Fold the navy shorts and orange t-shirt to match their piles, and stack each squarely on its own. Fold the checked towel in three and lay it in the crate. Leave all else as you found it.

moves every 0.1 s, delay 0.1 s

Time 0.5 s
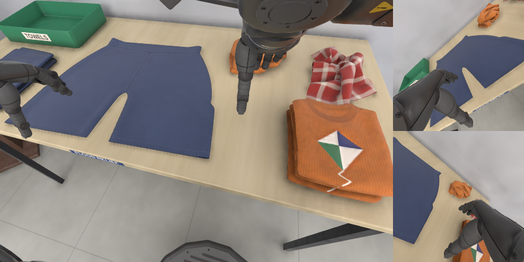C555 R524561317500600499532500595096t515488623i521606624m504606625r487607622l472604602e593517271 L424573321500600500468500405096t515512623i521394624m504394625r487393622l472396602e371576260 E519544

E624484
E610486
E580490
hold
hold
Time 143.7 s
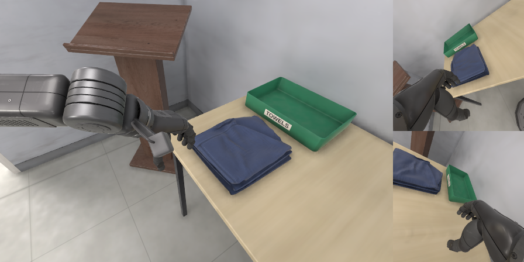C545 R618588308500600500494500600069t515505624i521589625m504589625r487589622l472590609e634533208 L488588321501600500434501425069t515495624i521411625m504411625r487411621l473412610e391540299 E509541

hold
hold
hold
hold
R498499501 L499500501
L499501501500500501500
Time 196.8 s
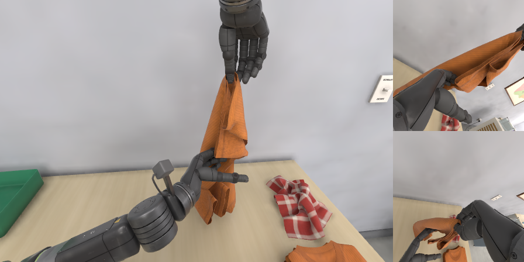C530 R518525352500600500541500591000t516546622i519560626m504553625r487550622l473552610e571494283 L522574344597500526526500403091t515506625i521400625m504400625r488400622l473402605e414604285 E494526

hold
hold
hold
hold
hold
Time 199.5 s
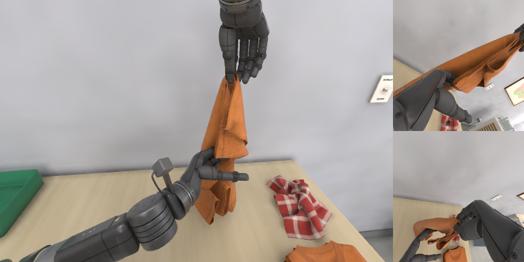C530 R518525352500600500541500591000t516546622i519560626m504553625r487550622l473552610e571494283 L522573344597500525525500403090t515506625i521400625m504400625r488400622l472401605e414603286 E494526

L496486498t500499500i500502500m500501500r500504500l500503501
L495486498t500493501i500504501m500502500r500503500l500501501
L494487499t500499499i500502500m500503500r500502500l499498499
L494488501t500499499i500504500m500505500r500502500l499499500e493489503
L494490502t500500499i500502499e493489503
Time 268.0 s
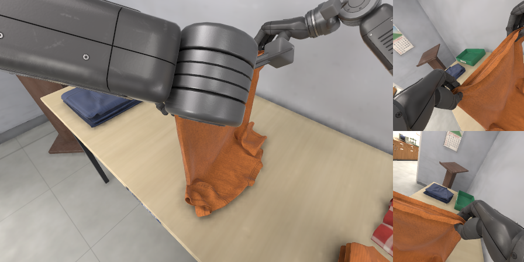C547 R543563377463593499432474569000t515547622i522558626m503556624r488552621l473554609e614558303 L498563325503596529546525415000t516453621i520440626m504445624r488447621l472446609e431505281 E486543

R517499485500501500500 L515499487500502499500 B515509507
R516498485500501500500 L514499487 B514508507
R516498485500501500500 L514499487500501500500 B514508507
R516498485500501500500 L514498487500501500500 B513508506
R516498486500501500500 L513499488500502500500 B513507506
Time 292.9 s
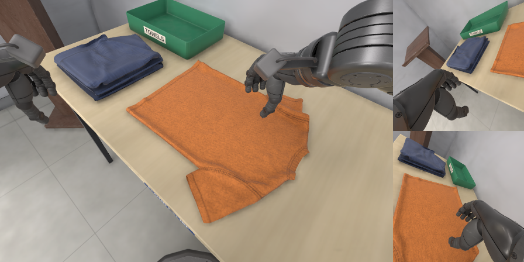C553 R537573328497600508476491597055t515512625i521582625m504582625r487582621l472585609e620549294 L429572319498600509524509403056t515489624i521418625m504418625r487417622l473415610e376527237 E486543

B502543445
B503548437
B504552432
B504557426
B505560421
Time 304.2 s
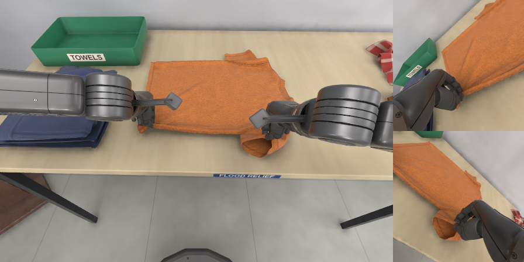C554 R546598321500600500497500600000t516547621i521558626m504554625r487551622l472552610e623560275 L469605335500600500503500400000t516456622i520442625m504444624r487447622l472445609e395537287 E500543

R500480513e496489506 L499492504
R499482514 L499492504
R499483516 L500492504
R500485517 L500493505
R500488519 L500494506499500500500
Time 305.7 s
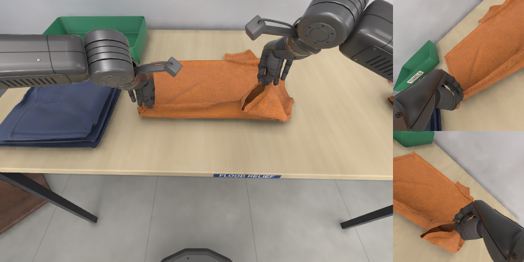C554 R545583351500600494497506600000t517548621i524557626m504554625r487550622l472552610e611552288 L468597345500600494502494400000t516456622i520442625m505444624r487447622l472445609e398534289 E500543

R500509520498501499500 L499502507498500500500
R500510520498501500500 L500502507498500500500
R499511519499500500500 L500501506498500500500
R500511519498500500500 L500501506498500500500
R500512518498500500500 L500502505498500500500e505499503
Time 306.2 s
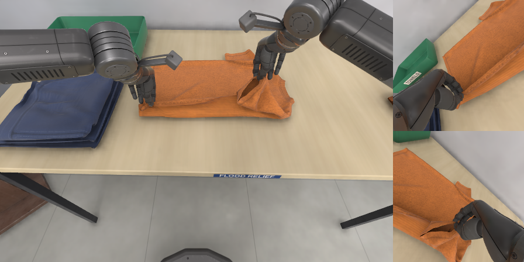C554 R545588362500599490498510599000t517548621i524557626m504554625r487550622l472552610e605554293 L468599349500599490503490401000t516456622i520442625m505444624r487447622l472445609e400535290 E500543

R500513517498500500500 L500504505498500500500
R499514517 L499504505498500500500
R499515516499500500500 L499505505498500500500
R500515515498500500500 L499505505498500500500
R500515513498500500500 L500505504498500500500
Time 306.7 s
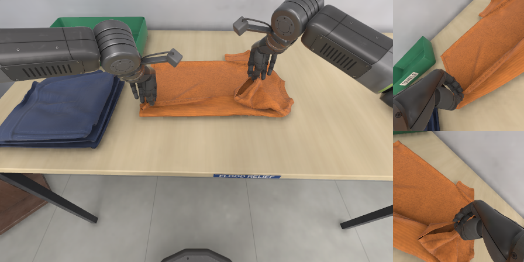C554 R544596372500599486497514599000t517548621i524557626m504554625r487550622l472552610e598557297 L468601352500599486502486401000t516456622i520442625m505444624r487447622l472445609e402536292 E500543

R500513510 L500505503
R500510506499500499500 L500504501499500500500
R500506503 L500502500499500500500
R499502501500500500500 L500500500
R500500500
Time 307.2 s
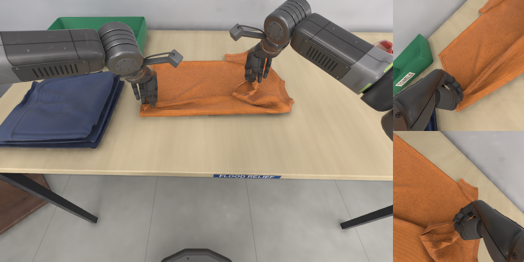C554 R544602377501598482497518598000t517548621i524557626m504554625r487550622l472552610e594559299 L468604354500599483502483401000t516456622i520442625m505444624r487447622l472445609e404537293 E500543

hold
hold
hold
L500499499
R501499499 L501499499
hold
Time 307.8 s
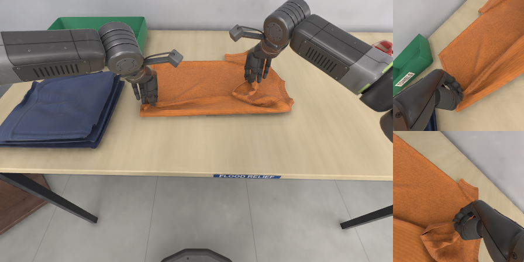C554 R544603377501598483497517598000t517548621i524557626m504554625r487550622l472552610e593559299 L468604354500599483502483401000t516456622i520442625m505444624r487447622l472445609e404537293 E500543

hold
hold
R500502501 L500501500
R500505503i496483493 L500504501
R500506506t501513494i496487495m500496498r500503500l500502500 L500504504t501485493i501512495m500504498r500498500l500498500
R499503508t499499500i497495497m500500499r500506500l500505500 L499502507t500499500i501504499m499499500r500495500l500495500
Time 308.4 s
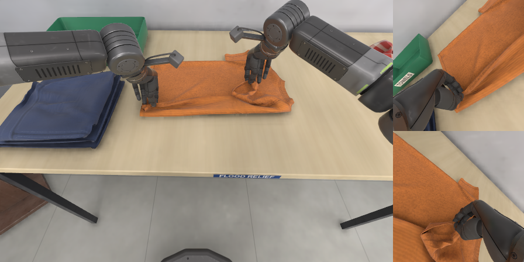C554 R545604378501598483497517598000t517548621i524557626m504554625r487550622l472552610e593560299 L468605355500599483502483401000t516456622i520442625m505444624r487447622l472445609e404538294 E500543

R499500509t499484503i499506499m500509500r500513501l500510500 L499500508t499515502i501493500m499490501r500490500l501492500
R499499508t499487504i499501500m500504501r500506500l501506500 L500500508t498511502i500498500m500495501r500493500l500494500
R500498508t499481503i499505500m500509501r500508500l501507500 L500499509t498517502i500492501m500491501r500491500l500493500
R500497508t500493501i500503500m500503501r500503499l500505500 L500498509t499506501i500498500m500498500r500496500
R500496508t500491500i500508500m500508500r500509500l500510500 L500496510t500508500i500493500m500493500r500492500l500492500
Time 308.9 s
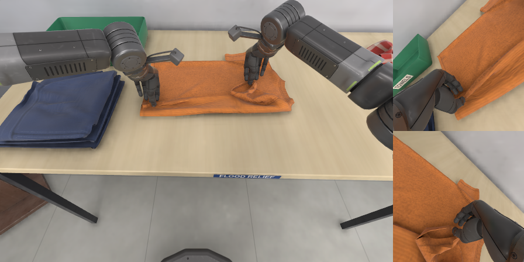C554 R544605383501598482497518598011t515534625i521560626m504560625r487560622l473561609e589560301 L468606359500599483502483402015t515468624i521438625m504438625r487438622l473437609e406539295 E500543

R500495507t501500500i500502500m500501500r500502500l500503500 L500495509t500501500i500498500m500498500r500498500l500496500
R499493504502500500500t500495500i500506500m500506500r500506500l500506500 L500493506502500500500t500506500i500493500m500494500r500493500l500492500
R500490501504500500500t500499500i500501500m500502500r500502500l500502500e502494500 L500491504503500500500t500502500i500498500m500498500r500498500l500497500e501494501
R501489499504500500500t500494500i500506500m500507500r500507500l500507500 L500489502504500500500t500505500i500496500m500496500r500496500l500496500
R501488499503500500500 L501488501504500500500r500498500l500498500
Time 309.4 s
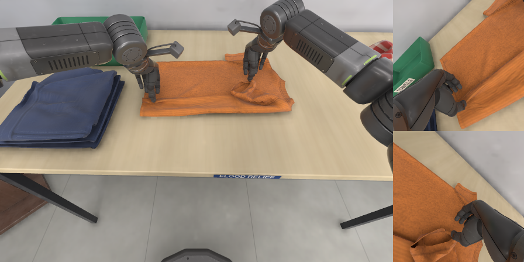C554 R544603386501599485497515599026t515526625i521567625m504568625r487568621l473570610e587558302 L468604363500599485503485401030t515476624i521430625m504430625r487429622l473427609e408538296 E500543

R500489499503500500500i500504500 L500489500503500500500t500502500
R499489499i500501500m500501500r500501500l500500499 L499489500502500500500t500501500i500499500m500499500
R500488499502500500500t500499500i500501500l500501500 L499489499502500500500i500499500
R500488499502500500500t500499500 L500489499502500500500
R500492499502500500500l500501500 L500492499
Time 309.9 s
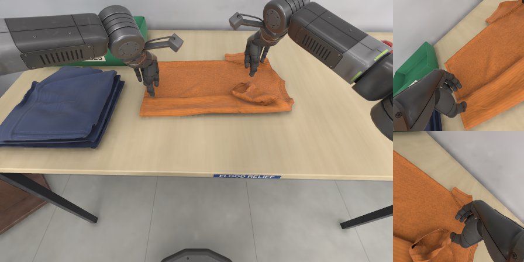C554 R544597386501599490497510599035t515522625i521571625m504572625r487572622l473574609e589556301 L468598364500599490502490401035t515478624i521428625m504428625r487428622l472426609e407536295 E500543

L500496499501500500500
R500499499
hold
R500499498m500501500r500501500
R499498494500498500500 L499497499
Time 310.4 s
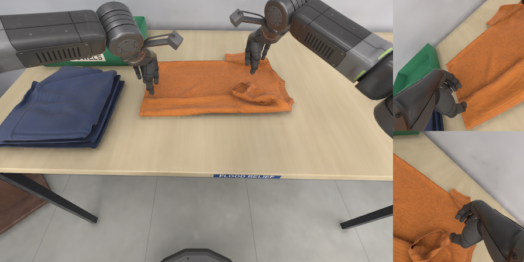C554 R544596386501600491497509600036t515522625i521572625m504572625r487572622l473575609e589555301 L468597364500600491502491400035t515478624i521428625m504428625r487428622l472426609e406535294 E500543

R499498489501495500500t500498500i500501500r500502500l500501500 L498495499501500500500t500501500m500499500r500499500l500499500
R498498483502492501500m500501500 L497493499502500500500
R498498478502489501500t500498500i500502500m500501500l500502500 L497492499502500500500i500499500r500499500
R498498477502487500500m500501500r500501500 L496490499502500500500l500499500
R498499477502485500500t500499500i500502500m500501500 L495490500502500500500t500501500i500499500m500499500r500499500
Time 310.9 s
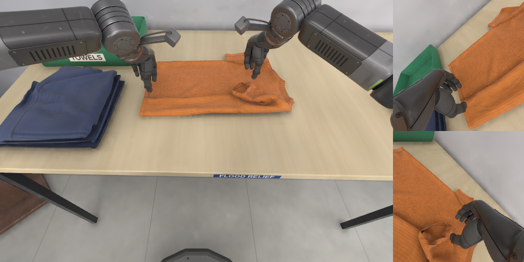C554 R543595379501600494484506599039t515520624i521574625m504574626r487574622l472576609e596557298 L467594365500600494502494400037t515479624i521427625m504427625r487427622l472425609e405534293 E500543

R498503478503484501500m500501500l500501500 L494489500503500500500
R499507479503484502500t500499500m500501500r500501500l500501500 L494489500503500500500t500501500i500499500l500499500
R500512484502486501500e515507489 L495489499503500500500
R500516490502489501500 L496490499502500500500e498494497
R500517495501494501500 L496493499
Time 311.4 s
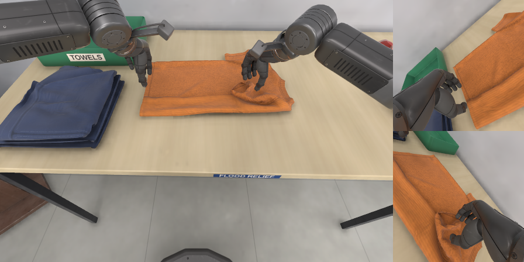C554 R543599370501600499458501591041t515519624i521575625m504575626r487576622l472578609e606560291 L464589365500600499502499400039t515480624i521426625m504426625r487426622l472424609e402533291 E500543

R500515498 L497494500501500500500
R500513499 L498497499501500500500
R499508499 L499497499
R499503499
L500498499
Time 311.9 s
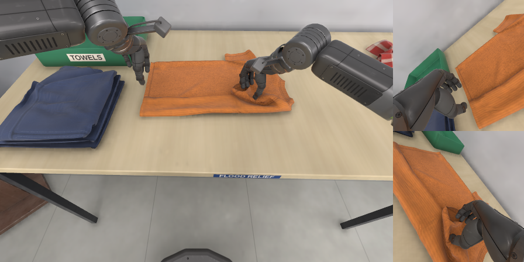C554 R543606369500600500455500589041t515519624i521575625m504575626r487576622l472578609e607564290 L463587365500600500503500400039t515480624i521426625m504426625r487426622l472424609e401531290 E500543

R500499499
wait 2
Rt500502500i500499500m500498500r500499500l500499500
Rt501504500i500498500r500494500l500494500
Rt501510498i500495499m500497499
Rt501514497i500492499m500496499r500494500l500494500
Rm500496499r500496500
Rt501514497i500492499m500495499l500497500
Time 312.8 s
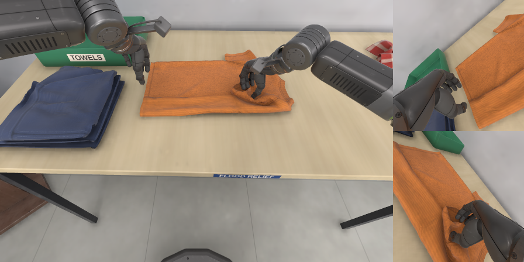C554 R543606369500600500455500589029t516527623i521570625m504572625r487570622l472572609e607564290 L463587365500600500502500400039t515480624i521426625m504426625r487426622l472424609e401531290 E500543

Rt501512497i500493498m500495499r500497500l500497500
Rt501515495i500490497m500493498r500497500l500496500
Rt499488504i500503502m500499502r501500500l501500500
Rt499491504i500504502m500502501r500497500l500497500
Rt500498502i500500501m500500501r500496500l500497500
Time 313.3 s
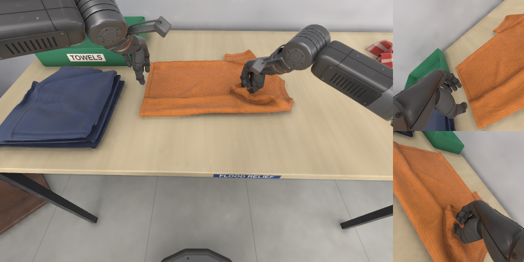C554 R543606369500600500455500589004t516543619i521560623m504564624r487566622l472567609e607564290 L463587365500600500502500400039t515480624i521426625m504426625r487426622l472424609e401531290 E500543

Rt501513496i500493498m500496499r500495500l500495500
Ri500492498
Rt502518493i499490497m500494498r500498500l500497500
Ri499491497m500495498r500498500
Rt502516492i499489496m500495498
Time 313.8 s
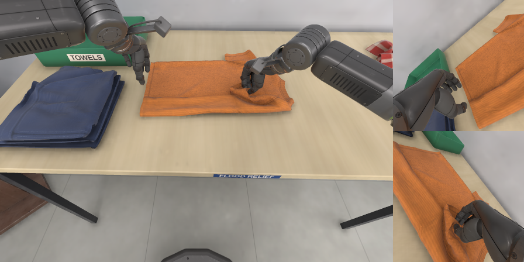C554 R543606369500600500455500589000t516545620i521559624m504561623r488561622l472562609e607564290 L463587365500600500502500400039t515480624i521426625m504426625r487426622l472424609e401531290 E500543

Rt502517492i500487496m500496499r500498500l500498500
Rr500498500
Rt502517491m500496499r500498500l500498500
Rt502518491i499485495m501495499r500498500l500498500
Rr500498500
hold
Rt503518491i498485494m500495498r500498500l500498500
Rt503519491m500494498
Ri498484494
hold
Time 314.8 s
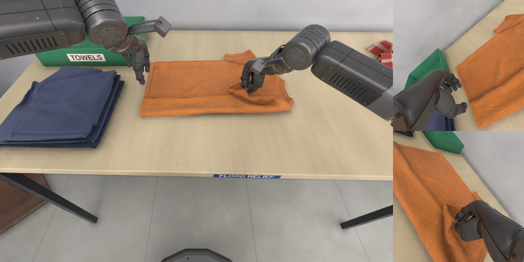C554 R543606369500600500455500589000t515547621i521559625m504558624r488555622l472557609e607564290 L463587365500600500502500400039t515480624i521426625m504426625r487426622l472424609e401531290 E500543

R500497500r500499500l500499500
R500495501t503519490i499483493
R501493504m500493497
R502493508
R503494511
R504496512
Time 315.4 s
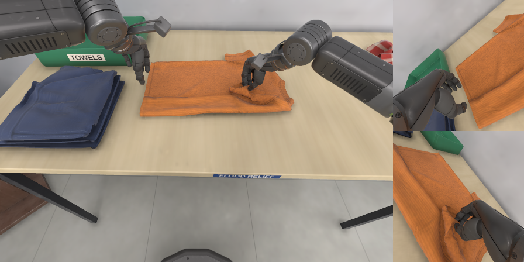C554 R543604371500600500455500589000t515547621i522559625m504558624r488554622l472556609e606563291 L463587365500600500502500400039t515480624i521426625m504426625r487426622l472424609e401531290 E500543

R503497512
R503498512
R503498511
R503499510
R502499507
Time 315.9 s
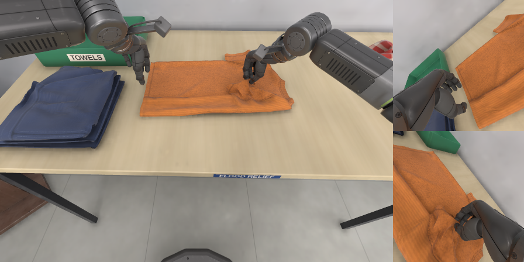C554 R545604378500600499455500589000t515547621i522559625m504558624r488554622l472556609e602563293 L463587365500600500502500400039t515480624i521426625m504426625r487426622l472424609e401531290 E500543

R502499505
R501498503
hold
hold
hold
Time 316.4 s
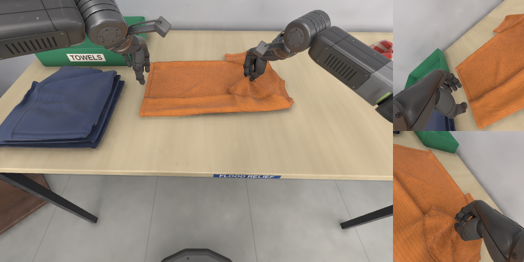C554 R546604381500600500455500589000t515547621i522559625m504558624r488554622l472556609e600563295 L463587365500600500502500400039t515480624i521426625m504426625r487426622l472424609e401531290 E500543

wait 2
R501502497
R502505496
R502504499t502511495i498488496m500497499r500502500l500502500
R501501503t501497500i498495498m501500500r500505500l500505500
R500499506t500482503i499506500m500508501r500511500l500511500
